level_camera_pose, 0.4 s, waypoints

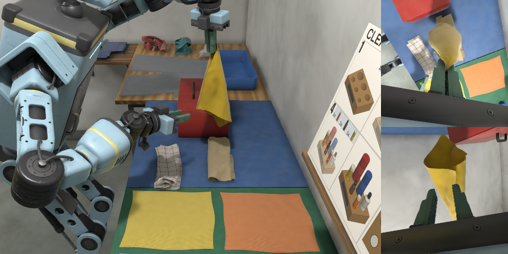R -26 548 1064, 68 19 71, -72 0 70, 27. L 65 362 1167, 7 99 11, 82 1 -57, 2. Base. Camera 769, 0 48 87, 100 0 0
R493637516568519571428500570027 L516591542507599511582501443002 B500500500

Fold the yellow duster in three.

R495637518569519570429500570024 L516591542507599511584501446000
